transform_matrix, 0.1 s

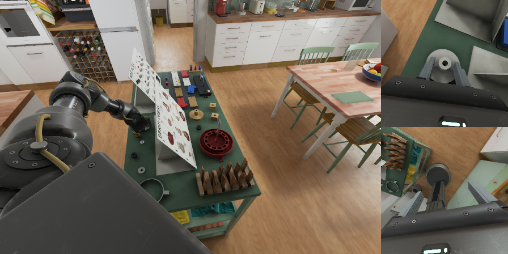R 321 -216 494, 0 0 -100, 0 -100 0, 110. L 475 708 27, 39 57 -72, 83 -56 1, 46. Base. Head 38 46. Camera 113 50 734, 54 43 -72, 62 -78 0
right matrix: 1.000 -0.002 0.000 0.321 -0.002 -1.000 0.002 -0.216 0.000 -0.002 -1.000 0.494; gripper: 0.110
left matrix: 0.397 0.829 0.394 0.475 0.599 -0.559 0.573 0.708 0.695 0.008 -0.719 0.027; gripper: 0.046
base: 0.000 0.000 0.000
head: 0.670 0.811

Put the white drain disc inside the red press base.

left matrix: 0.397 0.829 0.394 0.474 0.599 -0.559 0.573 0.708 0.695 0.008 -0.719 0.027; gripper: 0.006
